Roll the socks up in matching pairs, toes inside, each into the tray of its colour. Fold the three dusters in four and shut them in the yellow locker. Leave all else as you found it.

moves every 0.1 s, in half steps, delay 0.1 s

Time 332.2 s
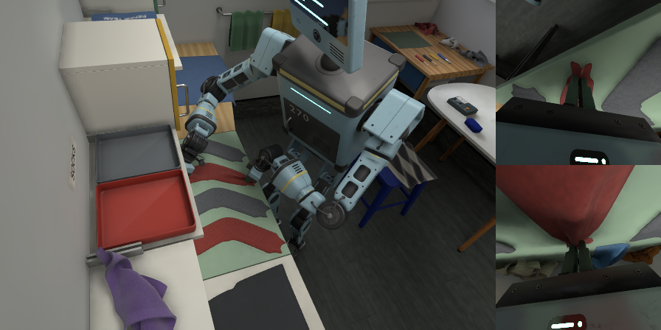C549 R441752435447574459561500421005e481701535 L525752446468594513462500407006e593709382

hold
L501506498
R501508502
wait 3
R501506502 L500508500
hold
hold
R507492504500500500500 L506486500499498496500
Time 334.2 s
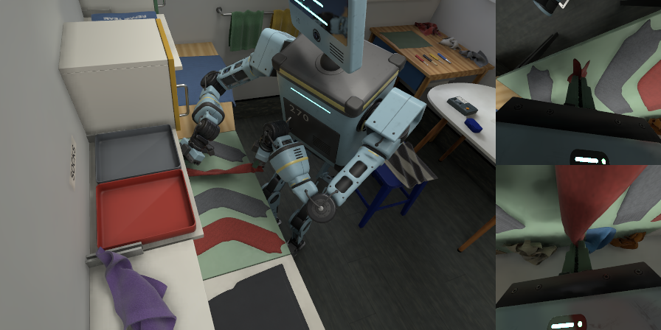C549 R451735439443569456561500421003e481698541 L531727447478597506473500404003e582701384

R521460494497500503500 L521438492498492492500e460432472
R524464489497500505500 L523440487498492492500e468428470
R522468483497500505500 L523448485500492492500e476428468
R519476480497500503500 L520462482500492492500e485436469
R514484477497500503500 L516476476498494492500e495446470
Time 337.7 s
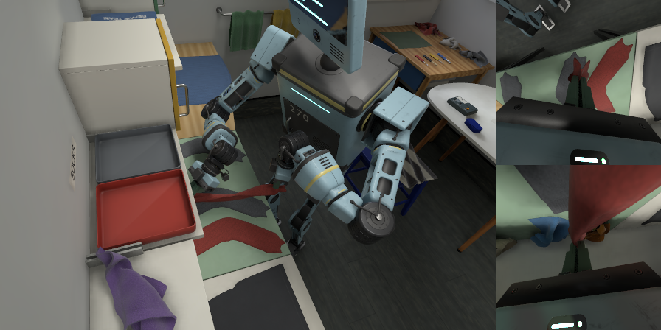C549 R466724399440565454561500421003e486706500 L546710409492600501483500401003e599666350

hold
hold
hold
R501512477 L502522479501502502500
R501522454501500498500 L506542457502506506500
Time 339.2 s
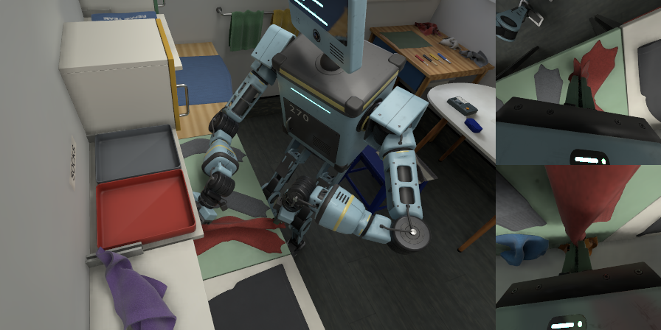C549 R467738375443569456561500420003e496704477 L550734387481598506471500404003e627674346

R498522473501500498500e509486472 L501534475502504506500
R499524475501500498500 L501532477502504506500
R499522475501500496500 L502532479502504508500
R499522477501500496500 L502532479502504508500
R500522479501500498500 L501530481502504508500
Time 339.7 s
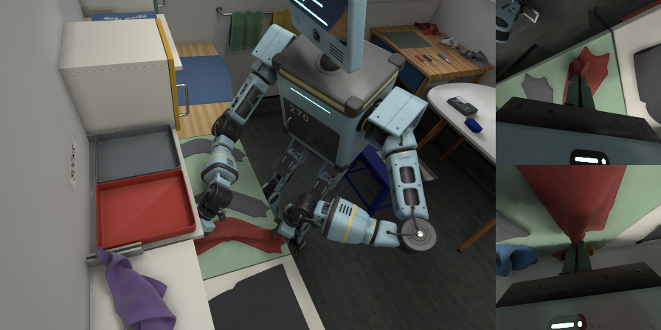C549 R467745367445572458561500420003e499700469 L550744379474596509466500406003e634676347

R499522482503500497500 L499528484502504508500e511500501
R497522484 L498528486502504508500
R498522486501500498500 L499524488502504506500
L500514494501504504500
hold
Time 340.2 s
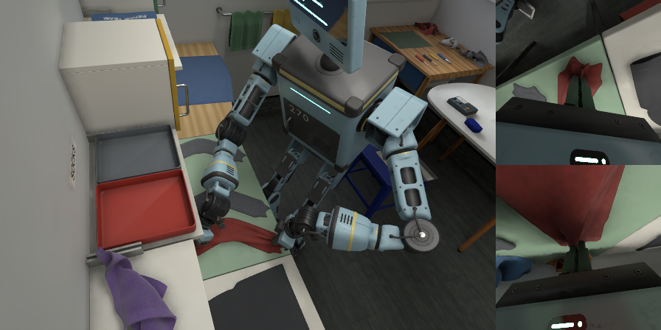C549 R467750363447574459561500420003e504697461 L550751375468594512462500407003e638677348

hold
R500504500
hold
R500502500
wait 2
R500502500500500500510 L499502498500500500510
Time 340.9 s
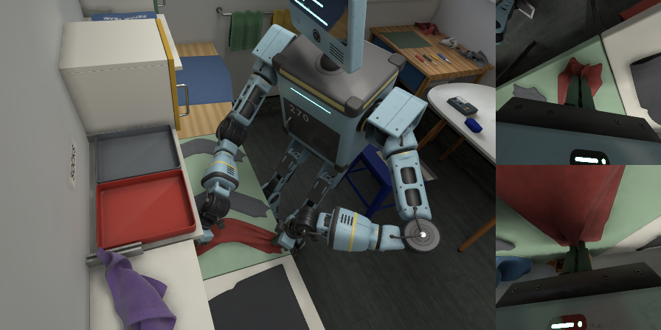C549 R467751363447574459561500420003e504697461 L550751375468594513462499408003e638677348

R500502500500500500507 L500502500500500500507
L500502500
hold
hold
L500500500500500500497
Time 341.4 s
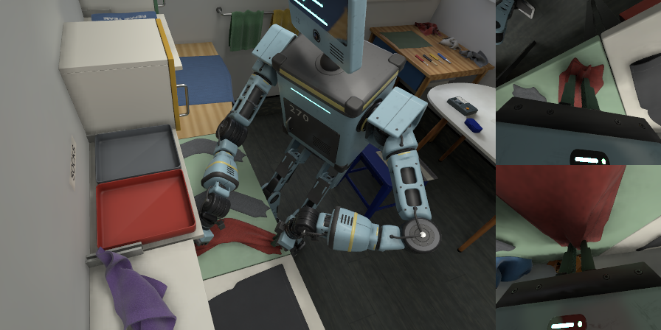C549 R467751363446574459561500420010e504697461 L550751375468594513462499408013e638677348

L500500500500500500506
hold
R500500500500500500511 L500502500500500500512
hold
hold
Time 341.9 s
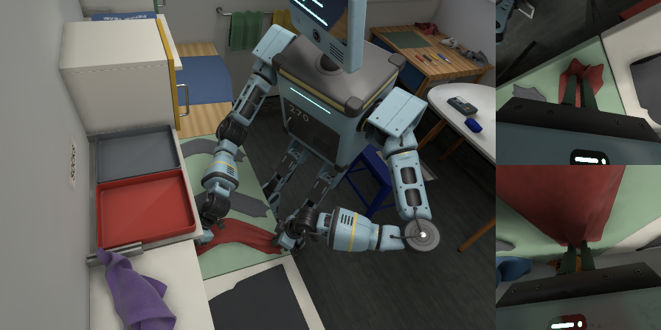C549 R467751363446574459561500420016e504697461 L550751375468594513462499408016e638677348

hold
R500500500500500500510 L499500498500500500511
hold
R498502501502500499511 L500502500500500500510
hold
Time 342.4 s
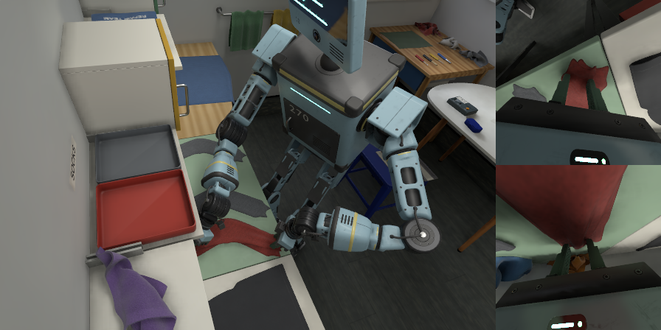C549 R467751363446574459561500420031e504697461 L550751375468594513462499408032e638677348

R500498500 L498500501
R504486501 L498486501
R506472505 L499468502
R509462510 L499456504
R510460514 L498454509
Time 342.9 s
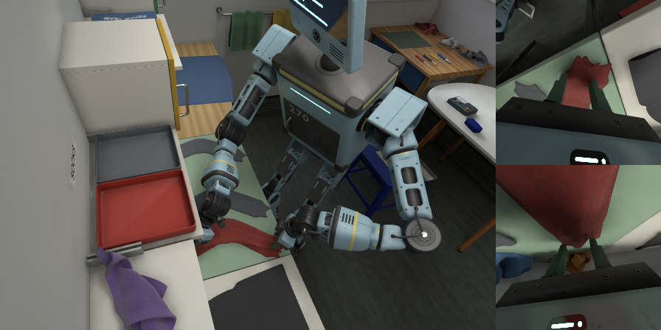C549 R468749363447574460561501420042e503697462 L550749375468594513462499408042e639676348

R506470519 L492460517
R501484531 L490472528502500501500
R495492547e471520550 L484478544
R492490563e464522563 L478480561501498502500
R485492577500498500500 L474480574501498504500
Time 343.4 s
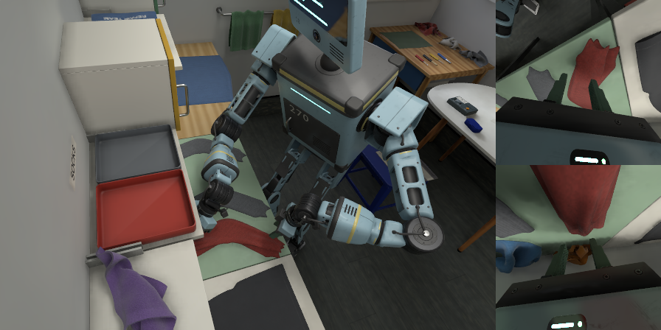C549 R469741371447574460560500420042e498701471 L548738382467593514462500407042e636674347

R480494587 L471482586
R477496597 L468484595501500502500e427526513
R474496602 L466488602501500502500e416528521
R472496602 L466490602503500503500e415532529
R471498600500500500497 L467492601
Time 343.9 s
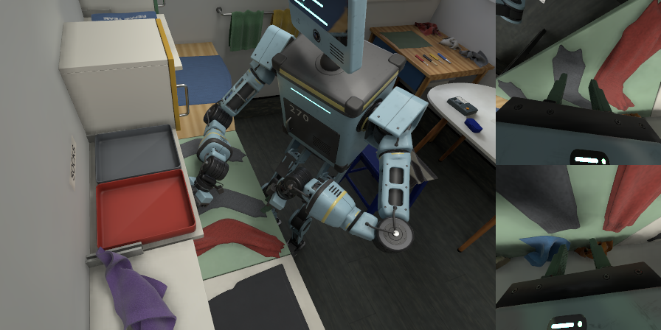C549 R463739395447574459561500421042e488707495 L539734406465593514463500407042e618681350

R472498596 L468492597501500504500
R470498590 L468496591501498504500
R469500586502500499500e480478587 L470500588
R467502587e482470587 L468502591501500502500
R464504588e487468589 L469506593501502504500
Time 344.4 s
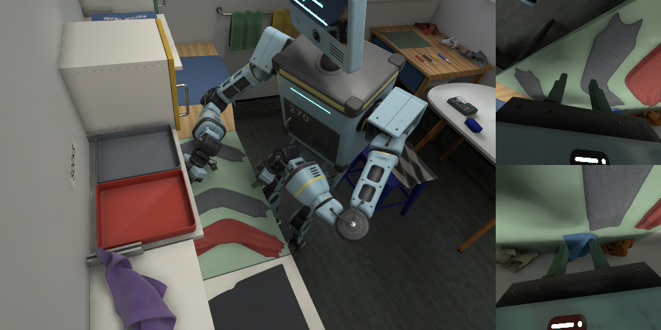C549 R455738419447574459561500421039e482705521 L531732429462591515464500407042e596690362

R462504590 L468510597503500503500
R461506593 L467512600503500503500
R458504592 L466512598501500504500e442516578
R458508590 L470518595501500504500e449512580
R460508585 L470520590
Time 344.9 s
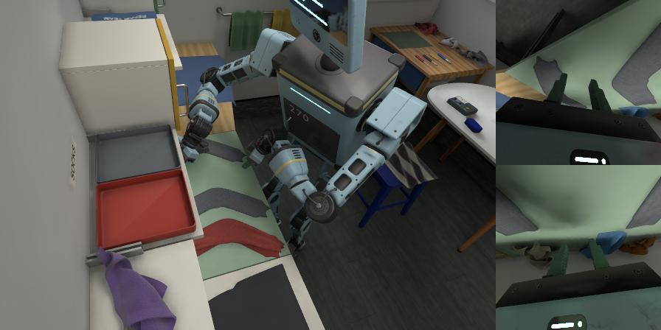C549 R445739444447574459561500421039e480694546 L522735456460590516464501407042e578697382

R464510575 L473520579501500504500
R469512563 L476520568
R472512548 L482522553503500503500
R477514534 L487522539
R483518522 L491526526
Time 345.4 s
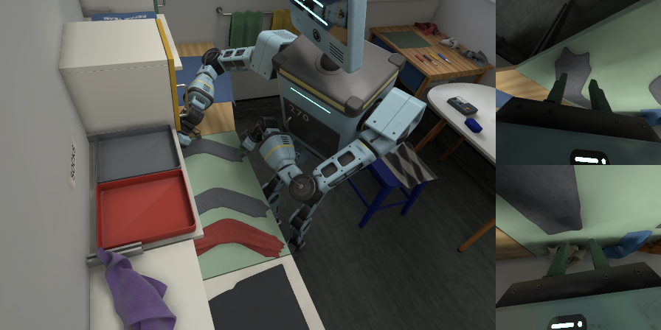C549 R434742466447574459561500421039e480680561 L514741479457589517464500407042e571701401

R487522512 L494530514
R487532506 L497532509
R490536503 L499534504
R494524502 L499522502e501502502
L500508500
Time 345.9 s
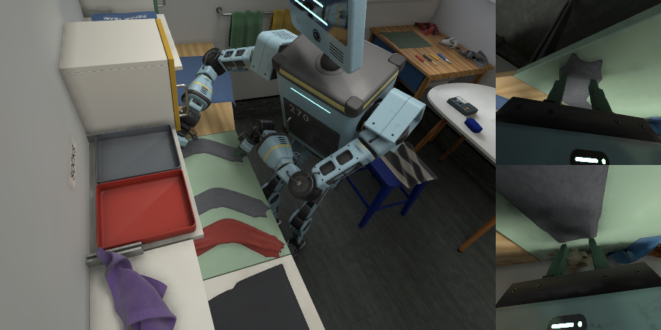C549 R430749469447574460561500421039e481682561 L512750483457589517464501407042e571703406

L500500500
hold
hold
R500502500 L500502500
R500504500 L500506500
R500506500 L500508500
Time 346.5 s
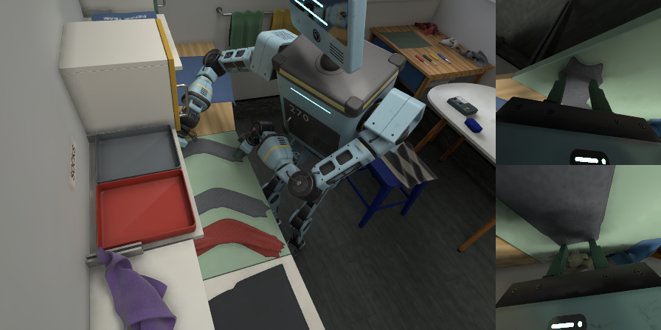C549 R430751469447574460561500421039e482683561 L512751483457589518464501407042e571703406

R498506501 L500508500
R500506500 L500508500501500502497
R500506500 L500506500
R500508500 L502508499
R500508500 L502508499499500498500
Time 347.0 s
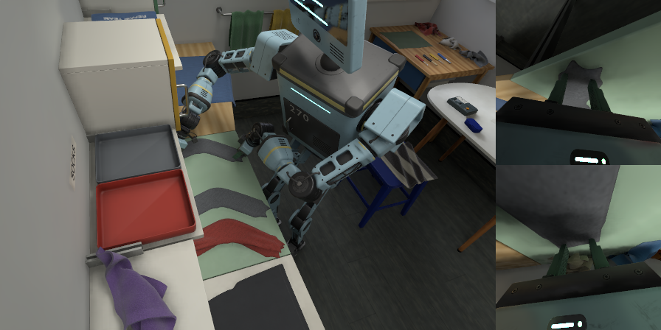C549 R430752469447574460561500421039e482684561 L512752483456588518464500407039e572704406

hold
R500508500499500498490 L500508500499500498490
R500506500499500498490 L500508500499500498490
L500506500499500498504
R501506502501500498504
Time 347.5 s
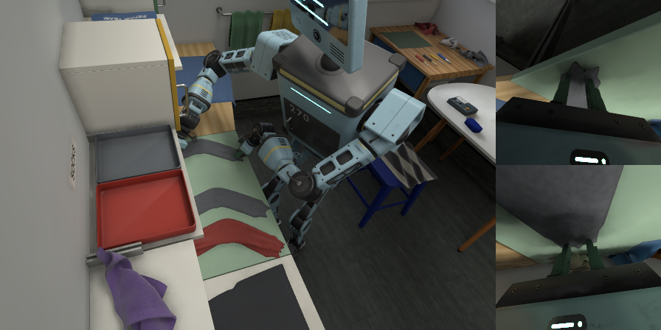C549 R430752469447574459561500421029e482684561 L512752484456588517463500407033e572704406

R501506502501500498495 L499506498502500499490
R500506500502500499490 L499506498502500499490
L499506498499500498490
R502506499499500498504 L500506500499500498503
hold
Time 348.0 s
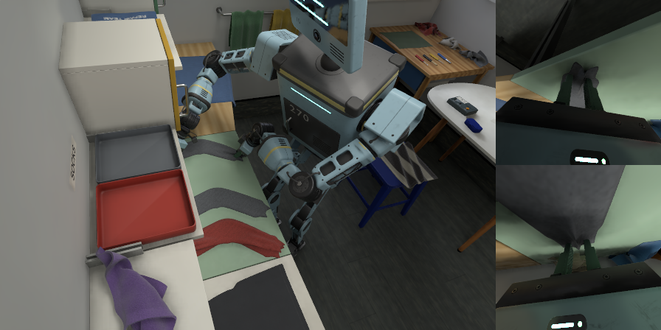C549 R430752469447574460561501421022e482684560 L512752483456588517463500407024e572704406

hold
R500508500 L499508498
hold
R501506502
L499506498
hold
hold
R500508500
L499508498
R500506500
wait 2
L499506498
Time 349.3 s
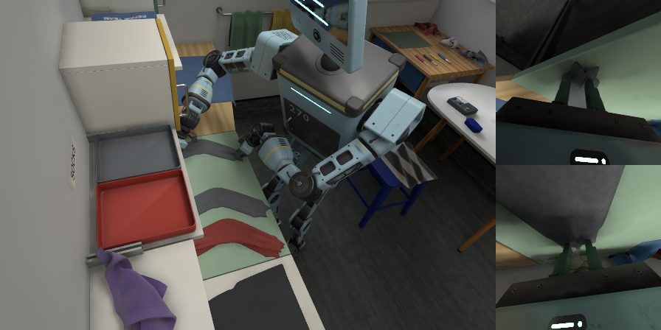C549 R430752469447574459561500421026e482684561 L512752483456588518463500407026e572704406

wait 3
L500508500
R500508500500500500490 L500508500499500498490
R500508500500500500490 L499508498499500498490
R501506502 L499506498
R501506502501500498503 L499506498500500500503
R500508500501500498494 L500506500500500500494
